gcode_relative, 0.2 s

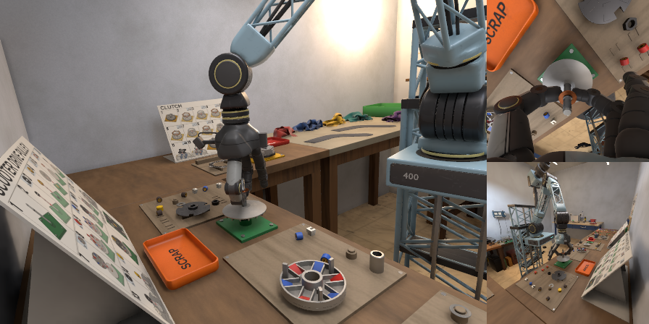R 542 -292 66, 0 0 -100, -83 -55 0, 13, tips 0 -22 157, 30 105 172, 0 15 159, -30 105 171. Base. Camera 950 187 321, -64 -73 -26, -73 67 -9

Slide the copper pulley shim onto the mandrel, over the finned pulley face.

G91 G1 X-0.6 Y-0.2 Z1.2 A0.0 B0.0 C0.0 S11.4
M100 (middle) 0.0 -1.0 -0.5
